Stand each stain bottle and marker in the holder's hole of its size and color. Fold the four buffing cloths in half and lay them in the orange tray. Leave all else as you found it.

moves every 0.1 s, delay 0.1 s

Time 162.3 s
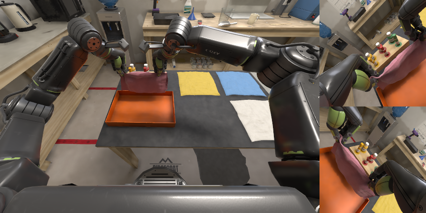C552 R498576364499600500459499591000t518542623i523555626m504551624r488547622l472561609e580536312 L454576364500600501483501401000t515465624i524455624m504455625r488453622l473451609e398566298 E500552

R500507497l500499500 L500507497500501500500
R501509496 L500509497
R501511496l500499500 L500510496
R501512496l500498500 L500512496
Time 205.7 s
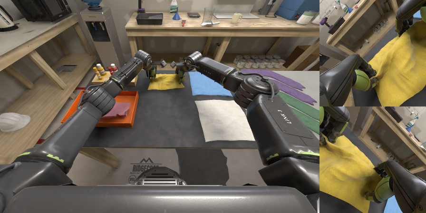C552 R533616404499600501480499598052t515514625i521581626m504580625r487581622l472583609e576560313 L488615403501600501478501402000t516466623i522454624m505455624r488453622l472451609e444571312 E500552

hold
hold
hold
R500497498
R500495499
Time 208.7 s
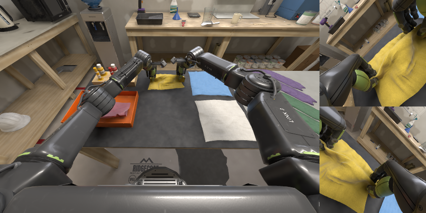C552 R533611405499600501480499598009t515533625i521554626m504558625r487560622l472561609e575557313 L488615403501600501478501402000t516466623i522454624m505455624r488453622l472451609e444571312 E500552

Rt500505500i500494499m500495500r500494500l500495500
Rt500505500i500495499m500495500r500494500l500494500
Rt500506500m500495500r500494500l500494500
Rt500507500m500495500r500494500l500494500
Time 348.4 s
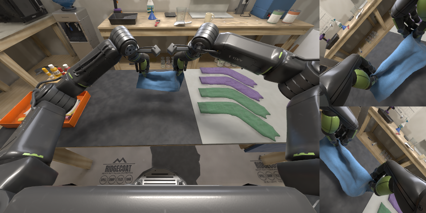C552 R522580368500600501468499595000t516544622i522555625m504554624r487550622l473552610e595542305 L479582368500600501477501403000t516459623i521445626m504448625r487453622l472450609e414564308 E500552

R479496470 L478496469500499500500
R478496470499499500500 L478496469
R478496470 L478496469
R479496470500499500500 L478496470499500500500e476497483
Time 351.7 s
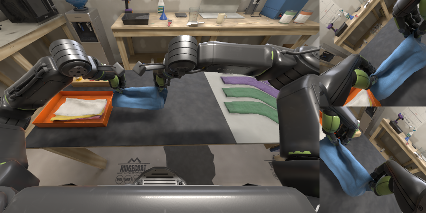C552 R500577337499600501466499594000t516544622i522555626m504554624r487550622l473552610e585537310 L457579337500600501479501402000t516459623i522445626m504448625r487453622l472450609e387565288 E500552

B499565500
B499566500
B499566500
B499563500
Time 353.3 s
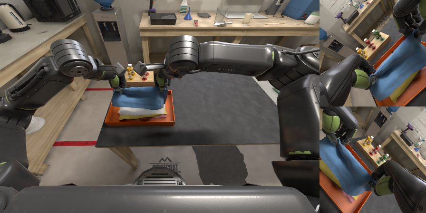C552 R500577337500600501466499594000t516544622i522555626m504554624r487550622l473552610e587537310 L458579337501600501479501402000t516459623i522445626m504448625r487453622l472450609e389565288 E500552

hold
hold
hold
hold
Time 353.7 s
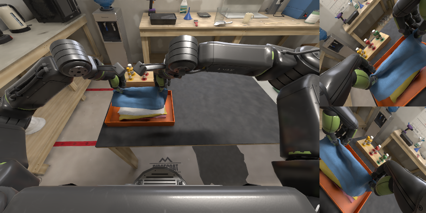C552 R500577337499600501466499594000t516544622i522555625m504554624r487550622l473552610e585537310 L457579337500600501479501402000t516459623i522445626m504448625r487453622l472450609e387565288 E500552

hold
hold
hold
R501500498 L501500498
R501501496 L501501496
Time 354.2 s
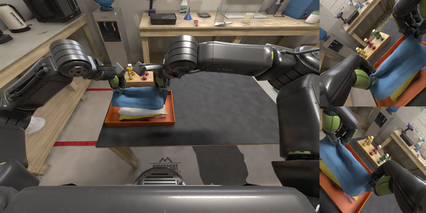C552 R500577337499600501466499594000t516544622i522555625m504554624r487550622l473552610e585536310 L457579337501600501479501402000t516459623i522445626m504448625r487453622l472450609e387565288 E500552

R501502494 L501502494
R502504492500501500500 L501503493500501500500
R502506489 L501506491
R502506488500501500500 L501507489500501500500
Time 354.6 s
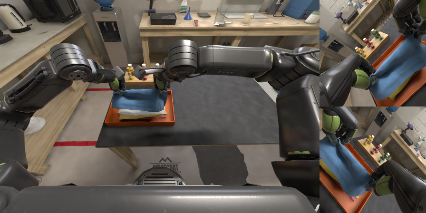C552 R500579335499600501467499594000t516544622i522555625m504554624r487550622l473552610e585537310 L457581334501600501478501402000t516459623i522445626m504448625r487453622l472450609e386565287 E500552

R502507488 L501507488
R502508488500501500500 L501507489500501500500
R502509491 L501508489
R501510495 L501509491
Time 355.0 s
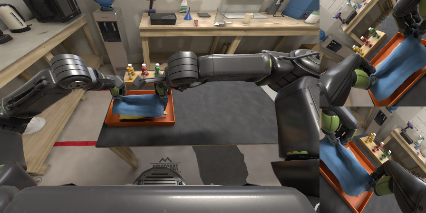C552 R500583330499600501468499595000t516544622i522555626m504554624r487550622l473552610e586538310 L458585330501600501477501403000t516459623i522445626m504448625r487453622l472450609e385567285 E500552

R501510501 L501510496
R501509507499500500500 L501510502
R502508511498500500500 L501509507499501500500
R502507512498500500500 L501508509498501500500
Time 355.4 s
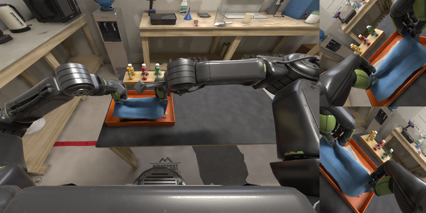C552 R500588333500600500468500595000t516544622i522555625m504554624r487550622l473552610e586542311 L458590330501600500476500403000t516459623i522445626m504448625r487453622l472450609e384569283 E500552

R501506512497500501500 L500507511498500501500
R501506511 L500506511498500500500l500501500
R501507511498500500500 L501506511498500500500
R501507511497500500500 L501506510497500500500
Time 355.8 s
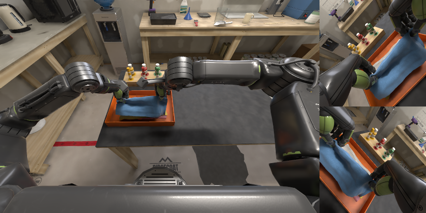C552 R500591337499600496468503595000t516544622i522555625m504554624r487550622l473552610e586543310 L458593334501600497476497403000t516459623i522445626m504448625r487453622l472450609e385571283 E500552

R501507511497500500500 L500507510497500500500
R501508511498500500500 L501508510497500500500
R501509510497500500500 L501509509497500500500
R501509509497500501500 L500509508497500501500
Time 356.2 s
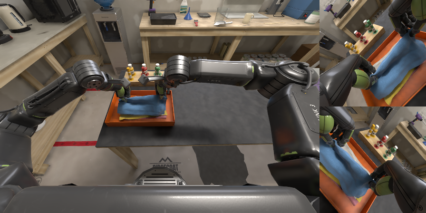C552 R500595342500600492468508594000t516544622i522555625m504554624r487550622l473552610e585546311 L458597339501600492476492403000t516459623i522445626m504448625r487453622l472451609e387572285 E500552

R501510508497500500500 L500509508497500501500
R501511508498500500500 L501509508497500500500
R501510508498501500500 L501510507498500500500
R501510507498501500500 L500510506498500500500
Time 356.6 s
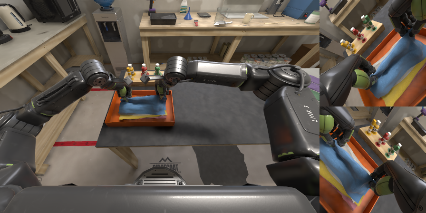C552 R500599346499599487468512594000t516544622i522555625m504554624r487550622l473552610e584548311 L458601342500599487476487404000t516459623i522445626m504448625r487453622l472451609e389573287 E500552

R501511506498500500500 L500510506498500500500
R501511506498500501500 L501510506498500500500
R501510505497500501500 L501509504497500500500
R501508503497500500500 L500507503497500500500
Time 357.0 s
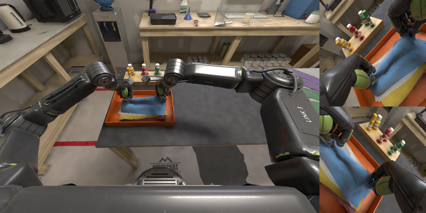C552 R501605349499599484469515594000t516544622i522555625m504554624r487550622l473552610e583551312 L458606345500599483476484404000t516459623i522445626m504448625r487453622l472451609e391575288 E500552

R501505502498500500500 L500505502498500500500
R501503500499500500500 L501503501499500500500
R501501499
hold
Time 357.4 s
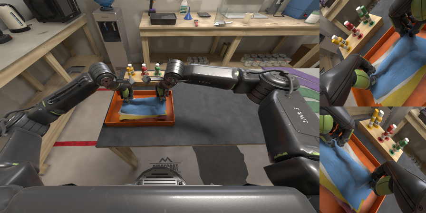C552 R501607349499598481468518593000t516544622i522555625m504554624r487550622l473552610e582553312 L458608346501598480476481405000t516459623i522445626m504448625r487453622l472451609e392576288 E500552

hold
R501499500 L500499500
R501499502 L500499501499500500500
R500500503499500500500 L501499503
R501501504 L501499504499500501500
R501501505499500500500 L500500506499500501500
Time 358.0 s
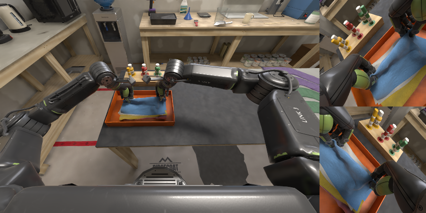C552 R500607350499598480469519593000t516544622i522555625m504554624r487550622l473552610e582553312 L458608347501598479476480405000t516459623i522445626m504448625r487453622l472451609e392576289 E500552

R501501506498500500500 L500500507499500500500
R500501506 L501499507499500500500
R500500505 L501499505499500500500
R501500503 L500499503
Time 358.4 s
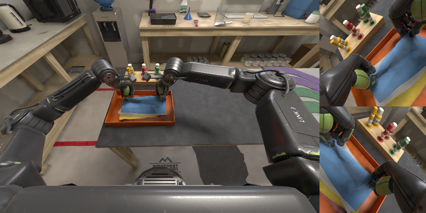C552 R500608353499597478469521593000t516544622i522555625m504554624r487550622l473552610e580553312 L458609350500597478476478405000t516459623i522445626m504448625r487453622l472451609e394576291 E500552

R501500501499500500500 L500499502
hold
hold
hold
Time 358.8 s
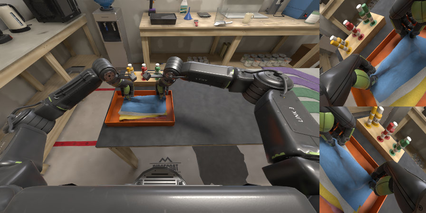C552 R500609354499597477469522592000t516544622i522555625m504554624r487550622l473552610e580554313 L458609351500597477476478405000t516459623i522445626m504448625r487453622l472451609e395576291 E500552

L501499500
R501499500
R501499501 L501499502
R501499501 L501500503
R501499501 L500500504
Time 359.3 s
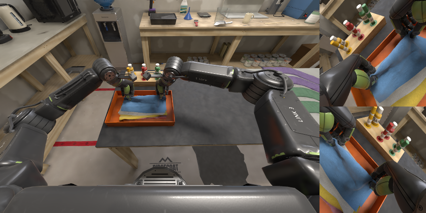C552 R501609355499597477469522592000t516544622i522555625m504554624r487550622l473552610e580554313 L458609352500597477476478405000t516459623i522445626m504448625r487453622l472451609e395576292 E500552

R501500501 L500499505
R500500501 L501499505
R501500501 L501499503
R501499501 L500499502
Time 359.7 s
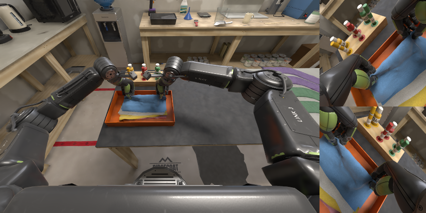C552 R500609355499597477469522592000t516544622i522555625m504554624r487550622l473552610e579554313 L458609354500597477476478405000t516459623i522445626m504448625r487453622l472451609e396576293 E500552

L500499501
hold
hold
R501498499501500501500
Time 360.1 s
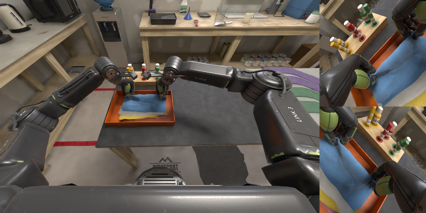C552 R501609356499597477469522592000t516544622i522555625m504554624r487550622l473552610e579554313 L458610355500597477476478405000t516459623i522445626m504448625r487453622l472451609e397576293 E500552

R501498500502500501500t501504498i499495497m501501500r500504500l499503500 L500498500501500500500t500493497i499506497m500500499r500496500l499496501
R501497501503500500500t500493501i499503499m500507501r500508500l500505500 L501497500503500500500t499504500i499497499m500493500r500489501l499490501
R501496500504500500500t500486503i499509500m500510502r500513500l500512500 L501496499504500500500t499512502i500491500m500488501r500485501l499483501
R501495500504500500500t500484503i499509500m500509501r500511500l500508500 L500496499504500500500t499514502i500491500m500488501r500490499l501488500
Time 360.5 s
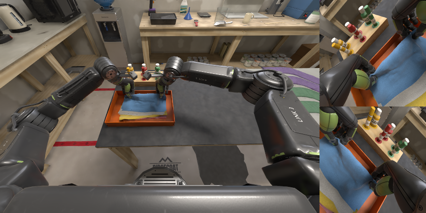C552 R500608357499598480468519593001t515542622i521557625m504558624r487556622l472556610e580554313 L458609355500598480476480405000t516459623i521444625m504445625r487446622l471444610e396576293 E500552

R500496501504500500500i500507501l500507500 L501496499504500500500t499510501r500492499l501493499
R500497501503500500500t500496500r500503500l500505500 L501497500503500500500t500504500m500497500l501497499
R501498500502500500500 L501498500502500500500
R501498499 Ll500498500
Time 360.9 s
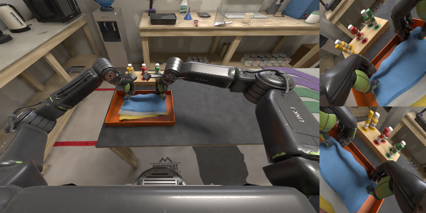C552 R501607358499599485469514594021t515529624i521565626m504565625r487565622l472566610e580553312 L458608356500599485476485404021t515471624i521435625m504435626r487436622l472434609e395576292 E500552

hold
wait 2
R500498500502500500500 L500498500502500500500
R500497502504500500500 L500497502504500500500
R501496505506500500500 L501496505507500500500
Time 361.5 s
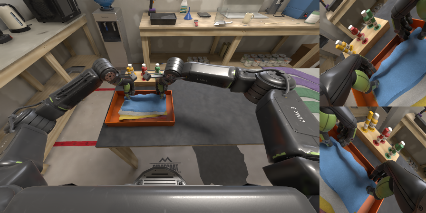C552 R500607358499599486469513594021t516529624i521565626m504565625r487565622l472567610e580553312 L458608356500599486476486404022t515472624i521435625m504435626r487435622l472433609e395576291 E500552

R501495507508500500500 L501494507508500500500
R501491508508500500500 L501490507508500500500
R501486507507500500500 L500485507507500500500e498494501
R501483504505500500500 L500482504505500500500e498492502
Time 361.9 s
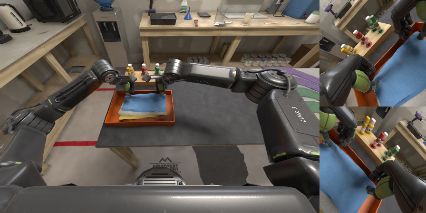C552 R501605361499600496468503595021t516529624i521565626m504565625r487565622l472567610e581552312 L458606359500600496476497403022t515472624i521435625m504435626r487435622l472433609e394577290 E500552

R502482500 L500482501e499492503
R503482497501500500500 L499482498
R503482495 L499481497500499500500
R503482495 L499481497
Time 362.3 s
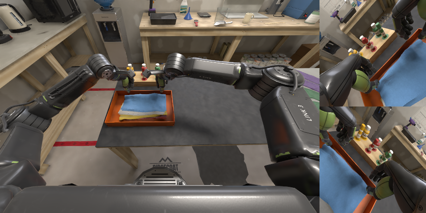C552 R501598362499600501468499595021t516529624i521565626m504565625r487565622l472567610e582549312 L458598361501600501476501403022t515472624i521435625m504435626r487435622l472433609e393573291 E500552

R503482495500501500500 L499482497
R503482495 L499482496
R502483494 L498481496
R503483495 L498482497500499500500
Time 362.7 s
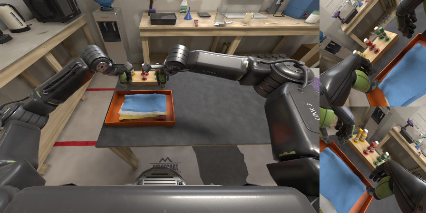C552 R502590360499600501469498595021t516529624i521565626m504565625r487565622l472567610e583545311 L457591360501600501477501403022t515472624i521435625m504435626r487435622l472433609e393570292 E500552

R502482495 L499482497
R502485496 L499484497
R502488496 L499487497
R502491497500501500500 L499490498
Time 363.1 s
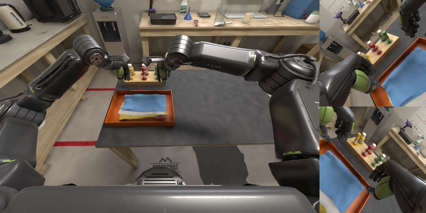C552 R503584359499600501469498595021t516529624i521565626m504565625r487565622l472567610e584541311 L456584359501600501478501402022t515472624i521435625m504435626r487435622l472433609e393567293 E500552

R502493498 L500493498
R501496498
hold
L501499499
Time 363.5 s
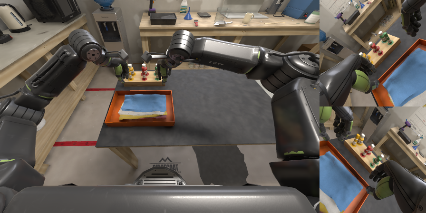C552 R503581358499600501470499595021t516529624i521565626m504565625r487565622l472567610e584540311 L455581358501600501478501402022t515472624i521435625m504435626r487435622l472433609e393565294 E500552

hold
R501499499t499493500i500506500m500506500r500507500l500507500 Lt500506500i500494500m500494500r500493500l500493500
R503498498t499482500i500518499m500517500r500519500l499518500 L500498498t500518500i500482500m500483500r500484500l499482500
R506497497t500471500i500529500m500529500r500528500l499523499 L500497497t500529500i500471500m500476500r500475501l500477499
R510495495t500467500i500534499m500529502r501528501l498528493 L499494496t500533499i500466499m500469501r500471502l499475495
R513493494t500475499m500525500r500520500l501518494 L497493494m500474500r500475500l501484494
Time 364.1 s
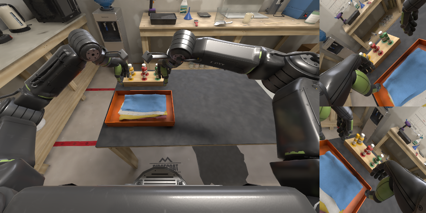C552 R504581358499600501470499595054t515513625i521582626m504581625r487582622l471584610e585540310 L455581358501600501478501402054t515487625i521418626m504420626r487420622l471416610e393565294 E500552

R517491492500501500500t500486498r500512499l501512494 L496491492t500514498m500484499r500483498l501488494
R521490491r500508499 L496490491t500505499r500492498
R523490491500501500500 L495489491l500496498
R523490491 L495490491
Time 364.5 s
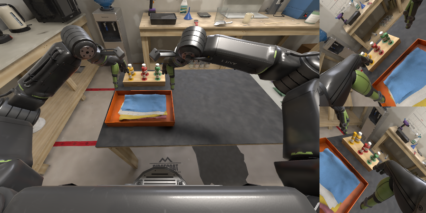C552 R511577355499600501471498596096t515488623i521604625m504606626r488604622l472604603e592539307 L453578355501600501478501402096t515512623i521394624m504394626r487394622l472397603e391564292 E500552

R522490491500501500500 L495490491
R522490490 L495489491
R522490490500501499500 L495489491
R522490491 L495490491
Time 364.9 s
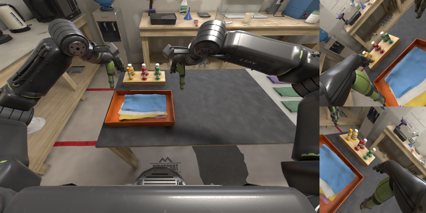C552 R520574351499600502472498596096t515488623i521604625m504606625r488607622l472604602e600538302 L451574352501600501478501402096t515512623i521394624m504394625r487393622l472396602e389562291 E500552

R522489491500501500500 L495490491
R522489491 L495489491
R522490490500501500500 L496489490
R521490490 L495490491
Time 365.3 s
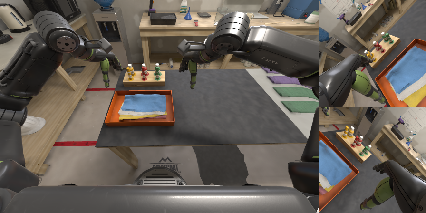C552 R530569348499600502474498596096t515488623i521604625m504606625r488607622l472604602e607537296 L449570348501600501478501402096t515512623i521394624m504394625r487393622l472396602e387560289 E500552

R521490491500501500500 L495490491
R522490491 L495490491
R522490491499501500500 L495489491
R521489491 L495489491
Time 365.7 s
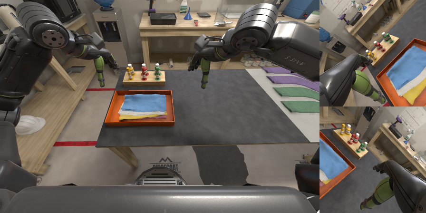C552 R539565344499600502475498597096t515488623i521604625m504606625r488607622l472604602e614537289 L446566345500600501478501402096t515512623i521394624m504394625r487393622l472396602e385559288 E500552

R518491492500501500500 L495491492
R515493493 L496493494
R510495495 L498495495
R506496497 L499496497
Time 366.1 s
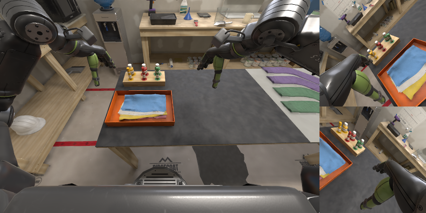C552 R547562341499600501476498597096t515488623i521604625m504606625r488607622l472604602e619537283 L444562342500600501478501402096t515512623i521394624m504394625r487393622l472396602e384557286 E500552

R503497498 L499497498
hold
R500499499
hold
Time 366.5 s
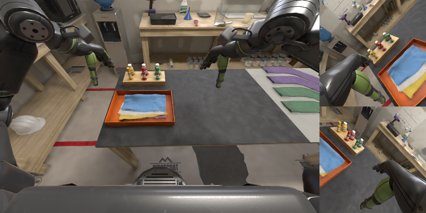C552 R549561341499600501476498597096t515488623i521604625m504606625r488607622l472604602e620537282 L444561341500600501478501402096t515512623i521394624m504394625r487393622l472396602e384556286 E500552

hold
hold
hold
R499499499
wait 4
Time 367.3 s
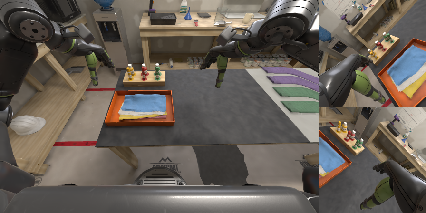C552 R549561341499600501476498597096t515488623i521604625m504606625r488607622l472604602e620537282 L444561341500600501478501402096t515512623i521394624m504394625r487393622l472396602e384556286 E500552

hold
hold
hold
hold
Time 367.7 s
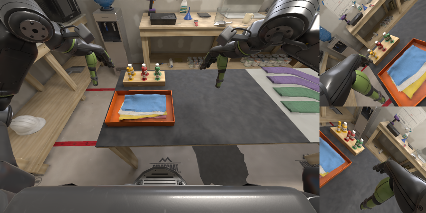C552 R549561341499600501476498597096t515488623i521604625m504606625r488607622l472604602e620537282 L444561341500600501478501402096t515512623i521394624m504394625r487393622l472396602e384556286 E500552

hold
hold
hold
hold
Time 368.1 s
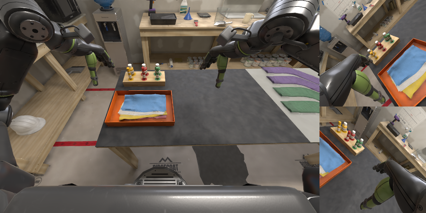C552 R549561341499600501476498597096t515488623i521604625m504606625r488607622l472604602e620537282 L444561341500600501478501402096t515512623i521394624m504394625r487393622l472396602e384556286 E500552

done
